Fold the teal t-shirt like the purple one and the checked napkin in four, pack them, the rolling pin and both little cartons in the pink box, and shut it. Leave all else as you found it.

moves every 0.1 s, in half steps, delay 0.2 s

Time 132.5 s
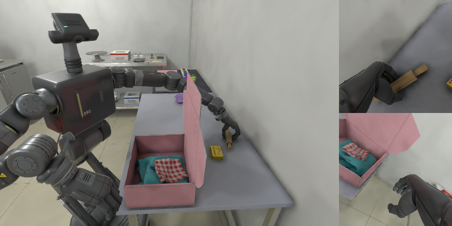C527 R455609332501600500600499503039t515520624i521573625m504574625r488574621l473576609e359591318 L590652470500600500403500525034t516482625i521432625m504434626r487432622l472410609e505580519

Lt500495500i500505500m500506500r500505500
Lt500499500i500506500m500501499r500505500
Lt500497500i500502500m500503499r500506500
Lt500488497i500504498m500504498r500507500
Lt501479495i500507497m500506498r500502499
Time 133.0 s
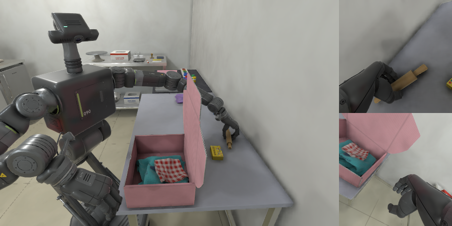C527 R455609332501600500600499503039t515520624i521573625m504574625r488574621l473576609e359591318 L590652470500600500403500525026t515479625i521439626m504439626r487439622l472410609e505580519

Lt502474492i499510496m500507497r500504498l500501500
Lt500476493i499511496r501504498
Li499512496r501503499
L500492500t499478494r501503499l501501500
L500470500l501502500
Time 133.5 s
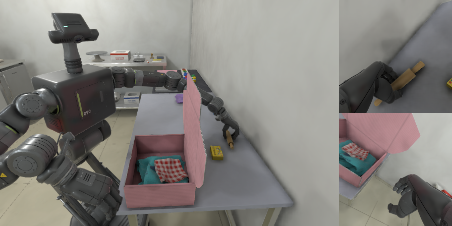C527 R455609332501600500600499503039t515520624i521573625m504574625r488574621l473576609e359591318 L590652470500600500403500525022t517476624i521438625m503440626r487441622l472411609e505580519

L497442501e498470515
L494416503e496458523
L486404508e491458532
L464414523t498478494l500501500e479462555
L441434540
